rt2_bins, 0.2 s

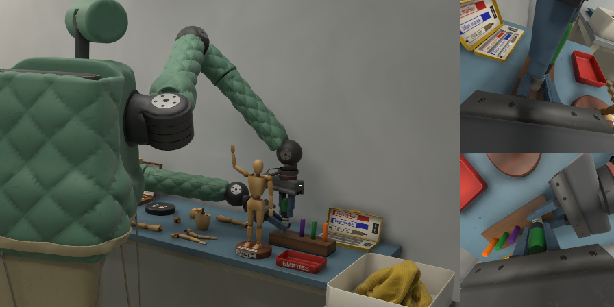R 548 -533 111, 0 -1 -100, 60 80 -1, 26. L 547 -534 64, -23 -88 -41, -97 25 0, 23. Base. Camera -1553 -741 691, 97 19 -18, 20 -98 5

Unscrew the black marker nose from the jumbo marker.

0 128 128 128 128 128 211 254 128 128 128 128 128 128 255 128 128 128
